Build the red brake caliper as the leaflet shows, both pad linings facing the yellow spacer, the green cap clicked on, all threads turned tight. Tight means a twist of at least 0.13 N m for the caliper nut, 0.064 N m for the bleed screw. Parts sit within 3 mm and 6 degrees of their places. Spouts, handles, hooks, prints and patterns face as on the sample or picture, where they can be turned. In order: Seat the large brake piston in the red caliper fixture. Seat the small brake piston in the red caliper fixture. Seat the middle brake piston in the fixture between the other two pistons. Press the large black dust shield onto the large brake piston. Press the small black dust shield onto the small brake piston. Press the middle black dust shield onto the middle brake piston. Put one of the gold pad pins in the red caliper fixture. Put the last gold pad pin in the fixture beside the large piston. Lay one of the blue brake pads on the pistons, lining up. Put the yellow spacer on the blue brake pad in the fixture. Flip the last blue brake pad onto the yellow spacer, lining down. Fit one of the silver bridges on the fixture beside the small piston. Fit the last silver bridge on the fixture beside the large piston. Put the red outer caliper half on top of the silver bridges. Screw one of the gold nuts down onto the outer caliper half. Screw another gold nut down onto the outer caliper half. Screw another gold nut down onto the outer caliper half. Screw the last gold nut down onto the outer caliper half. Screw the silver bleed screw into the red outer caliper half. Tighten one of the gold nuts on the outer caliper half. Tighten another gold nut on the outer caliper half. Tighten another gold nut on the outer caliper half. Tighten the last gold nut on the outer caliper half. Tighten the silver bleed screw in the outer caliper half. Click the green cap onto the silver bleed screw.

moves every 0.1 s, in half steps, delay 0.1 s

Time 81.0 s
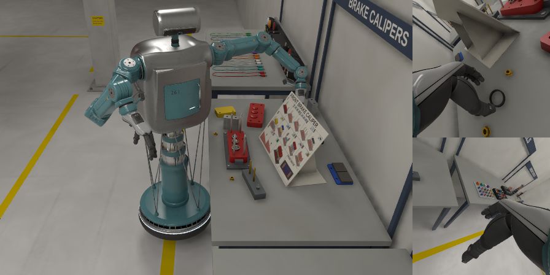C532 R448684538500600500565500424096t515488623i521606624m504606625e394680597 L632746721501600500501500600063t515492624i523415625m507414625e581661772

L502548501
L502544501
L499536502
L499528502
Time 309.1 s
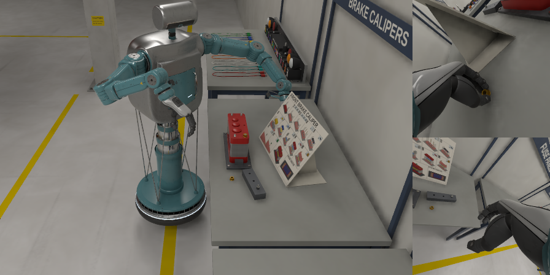C532 R481684571500600500582500443059t515510625i524584625m506584625e402664614 L613760711500600500484500599013t515470625i524443626m506441626e575680788

L500500500500502500500t501494498i499504498m500501499
Lt502487497i499506499m500501499
Lm500501498
Lt501489497m500503498
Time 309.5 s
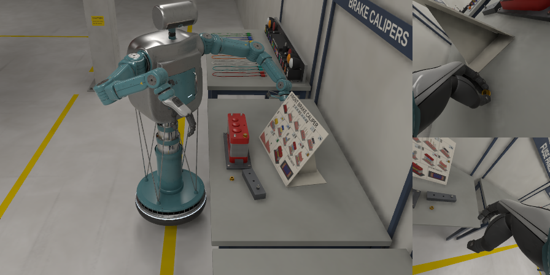C532 R481684571500600500582500443059t515510625i524584625m506584625e402664614 L613760711500600500484500599011t515468624i524443626m506441625e575680788

Lt500491498i499507498m500504498
L500494500
L500478500
L488458499
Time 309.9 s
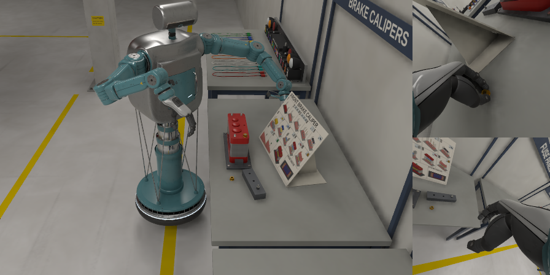C532 R481684571500600500582500443059t515510625i524584625m506584625e402664614 L613758711500600500484500599010t514468624i524444626m506441625e575680789

L468442497
L446430493
L429426493t502489497m500505498
L418424491t502488497
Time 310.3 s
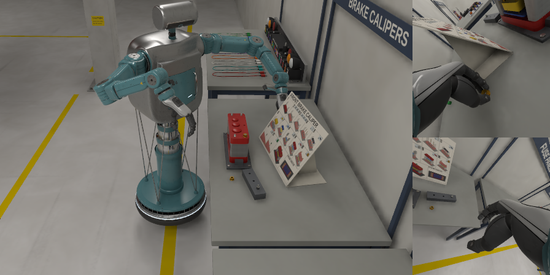C532 R481684571500600500582500443059t515510625i524584625m506584625e402664614 L603744710501600500484500599010t514468624i524444626m506441625e574672796

L414426490t502487496i498507497m500506497
L412428489499490502500e491470526
L409430489500476503500
L409430489500460503500
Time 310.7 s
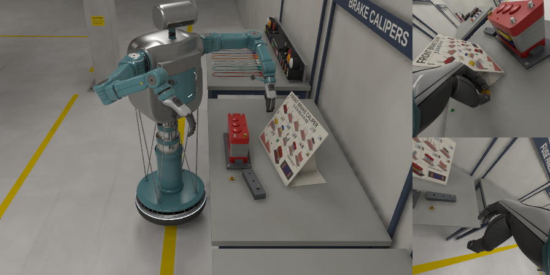C532 R481684571500600500582500443059t515510625i524584625m506584625e402664614 L584729708500600500477500597010t514468624i524444626m507441625e572666802

L410430488502448501500
L411432483500442500500
L409436477499440502500
L408450467499440502500
